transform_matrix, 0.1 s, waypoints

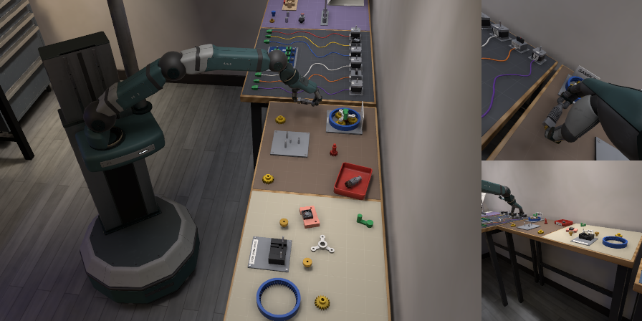R 293 730 57, -22 10 -97, 62 79 -6, 54, tips 15 11 124, 24 81 126, 6 79 125. Base. Camera 1510 -87 1117, -67 29 -68, 44 89 -5
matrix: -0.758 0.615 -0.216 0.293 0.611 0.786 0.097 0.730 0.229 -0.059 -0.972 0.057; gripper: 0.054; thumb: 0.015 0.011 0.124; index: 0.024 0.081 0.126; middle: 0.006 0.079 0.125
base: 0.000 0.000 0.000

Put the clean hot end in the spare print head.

matrix: -0.765 0.609 -0.210 0.294 0.605 0.791 0.090 0.722 0.222 -0.058 -0.973 0.093; gripper: 0.039; thumb: 0.016 0.018 0.124; index: 0.023 0.077 0.125; middle: 0.006 0.077 0.125
base: -0.001 0.000 0.000
